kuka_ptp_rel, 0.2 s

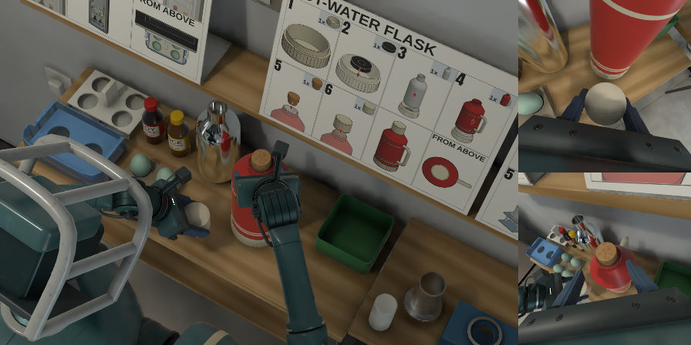R joints 31 22 -35 109 -144 72 9, 525 -50 266, 55 48 -69, 61 -79 -5, 75. L joints 28 32 -61 101 -152 51 20, 463 55 93, 47 -40 -79, -65 -76 0, 58. Torso joints 505. Base. Camera -223 -440 1665, 46 24 -85, 50 -87 3

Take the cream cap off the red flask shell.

R: PTP_REL {A1 6.91, A2 -3.81, A3 -2.27, A4 -2.24, A5 -3.67, A6 10.49, A7 5.72}
L: PTP_REL {A1 -1.59, A2 0.24, A3 -0.55, A4 -2.61, A5 -0.45, A6 -3.75, A7 -1.28}
L: GRIP(46.0)
